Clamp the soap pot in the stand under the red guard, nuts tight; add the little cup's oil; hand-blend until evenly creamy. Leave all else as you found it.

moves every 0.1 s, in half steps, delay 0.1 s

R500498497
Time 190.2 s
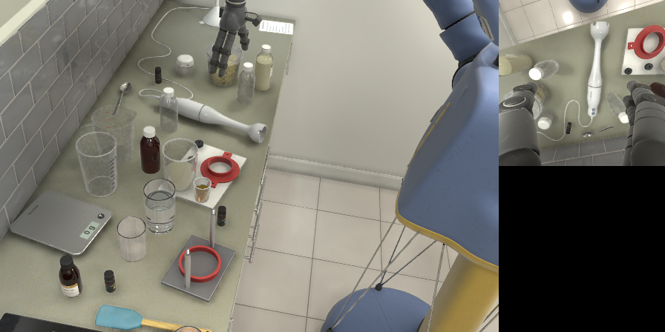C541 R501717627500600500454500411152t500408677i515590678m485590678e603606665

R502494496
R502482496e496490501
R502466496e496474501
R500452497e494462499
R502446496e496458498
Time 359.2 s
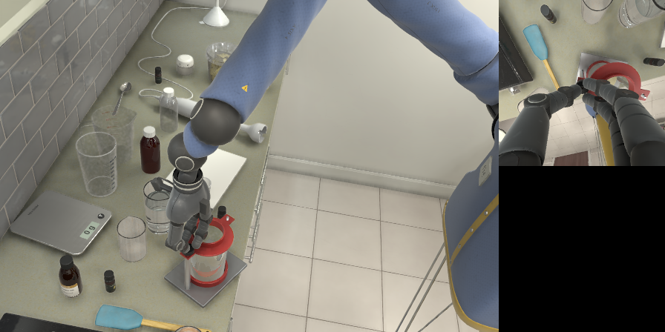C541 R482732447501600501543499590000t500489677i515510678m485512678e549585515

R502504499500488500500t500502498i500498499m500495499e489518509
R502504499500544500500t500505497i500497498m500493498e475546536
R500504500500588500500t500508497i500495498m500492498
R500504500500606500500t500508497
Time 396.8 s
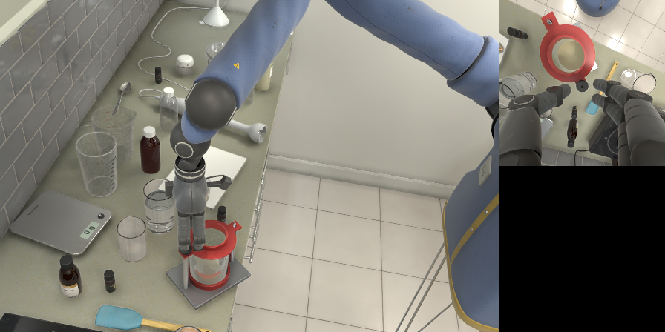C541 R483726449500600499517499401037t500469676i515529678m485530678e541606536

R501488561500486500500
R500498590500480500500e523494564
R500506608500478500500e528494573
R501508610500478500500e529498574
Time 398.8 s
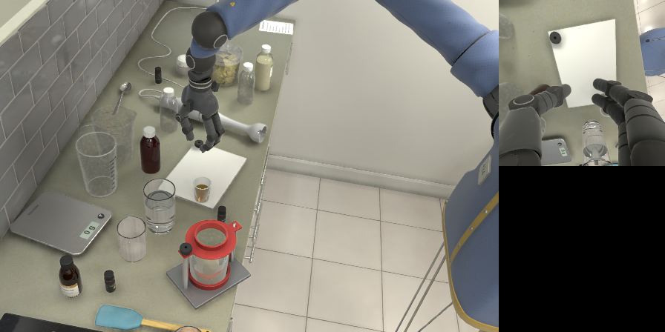C541 R481744556500600499583500444037t500469676i515529678m485530678e573616599

R502536604501476502500e523544538
R499534598501478502500e519548533
R500528580501482502500e514546527
R502518557501486502500e508530517
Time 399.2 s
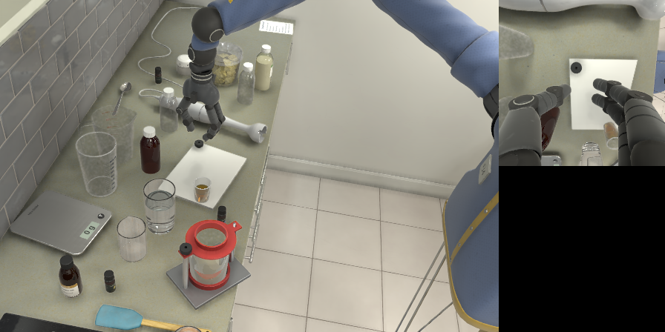C541 R480752578500600499591500459037t500469676i515529678m485530678e578625608

R501506527
R502498506
R502494496503500500500
R503496497
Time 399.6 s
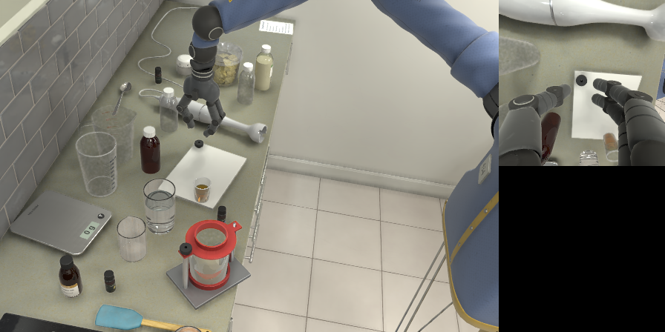C541 R480754583499600499593500463037t500469676i515529678m485530678e580629611

hold
hold
hold
R500516497
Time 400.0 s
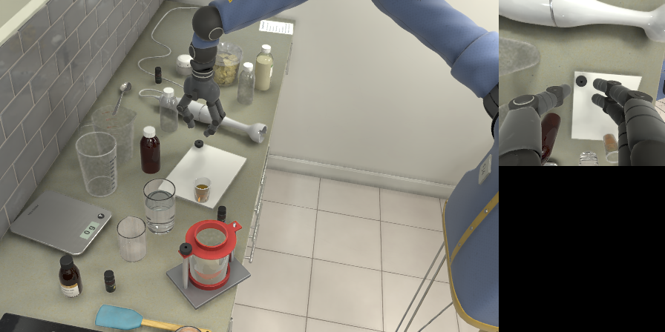C541 R480754584499600500593500463037t500469676i515529678m485530678e580628610

R499538496
R499554498
R499556498
R500544497
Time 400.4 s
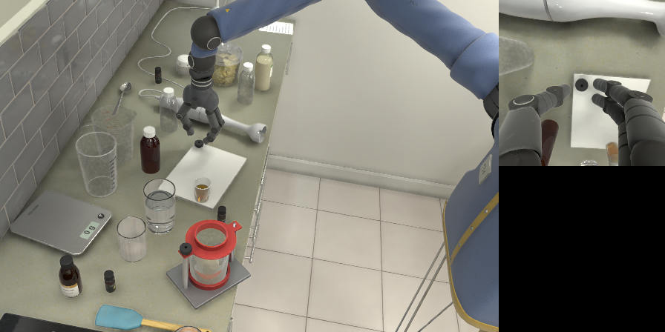C541 R480763583500600500593500463037t500469676i515529678m485530678e578633610

R503528497e494534502
R503510497
R503502497
hold
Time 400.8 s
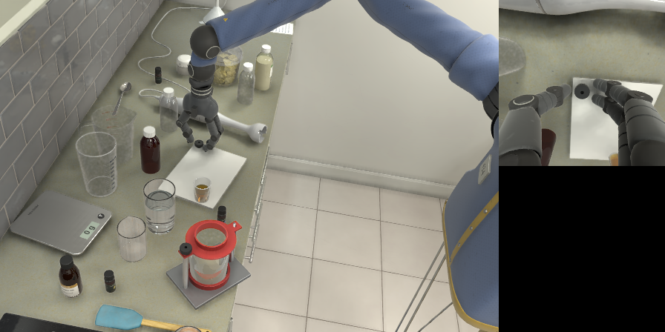C541 R480769584500600500593500463037t500469676i515529678m485530678e577638610

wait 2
R500496497
Rt500504500i500497500m500496500
R502496496i500496500
Rt500504500m500496500
Rt500504500i500496500m500496500
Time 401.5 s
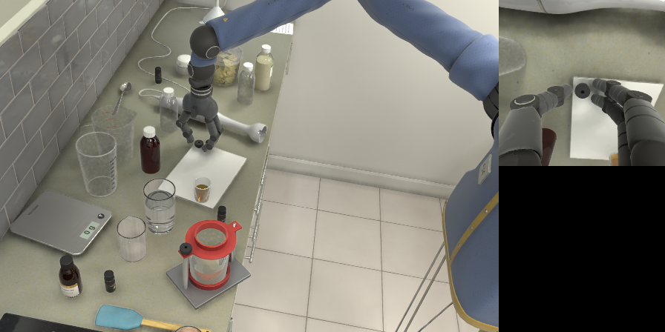C541 R480769583500600500593500463033t500472676i515527678m485527678e577638610

Rt500504500i500496500m500496500
Rt500504500i500496500m500496500
Rt500504500i500496500m500496500
Rt500504500i500496500m500496500
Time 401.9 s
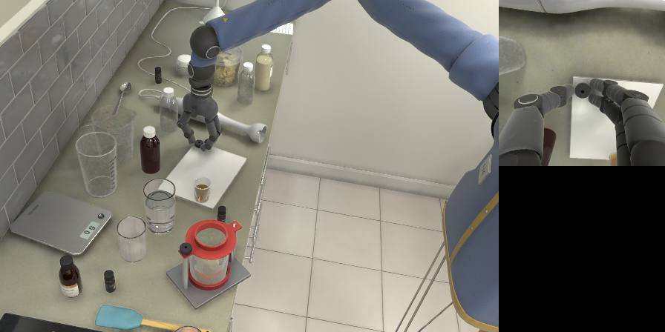C541 R480769583499600500593500463024t500476676i515522678m485523678e577638610

Rt500504500i500496500m500496500
Rt500499500i500496500m500501500
Rt500503499i500499499m500498499
Rt500506498i500497499m500496499
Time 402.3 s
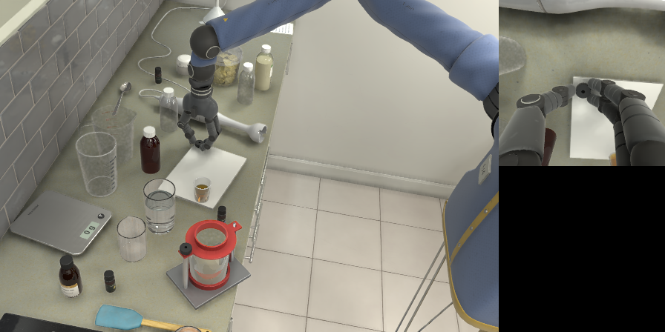C541 R480769583499600500593500463020t500478677i515519678m485521678e577638610

Rt500509497i500496498m500494498
Rt500506498i500496499m500496499
Ri500495499m500495499
hold
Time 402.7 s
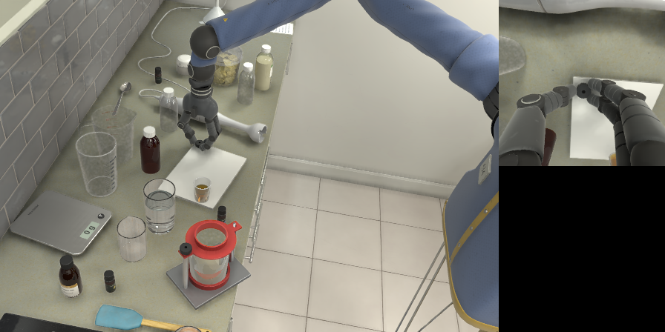C541 R480769583500600500593500463018t500480676i515520678m485520678e577638610

Rt500506498
R500494497t500507498i500494498m500494498
R502484496t500511496i500491497m500491497
R504472492500498500500t500512496m500490497
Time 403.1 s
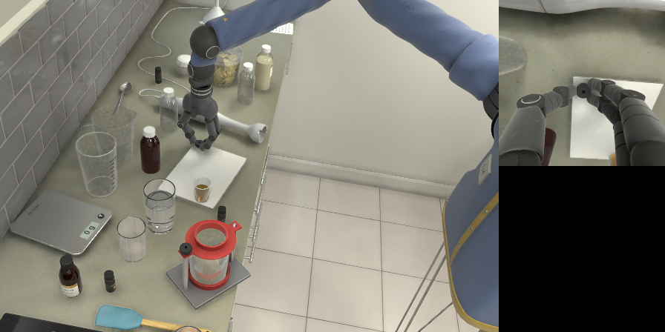C541 R480768583500600500593500463017t500480676i515519678m485520678e577638610

R508466478500488500500t500512495i500490496m500489496
R513466462500474500500t500513495
R516466443500460500500i500490496
R519466431500450500500m500489496
